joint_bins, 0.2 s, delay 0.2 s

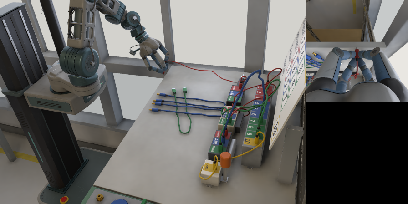R joints 21 -105 20 124 35 28 20, 424 250 902, 51 0 -86, 61 71 36, 7, tips 0 -17 156, 18 0 157, 0 9 153, -9 0 153. Torso joints 579. Base. Camera 938 -900 1634, -37 72 -59, 92 38 -12

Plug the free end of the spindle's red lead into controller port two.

128 132 126 126 133 125 121 0 128 128 128 128 128 128 128 128 128 128 128 128 128 128 128 128
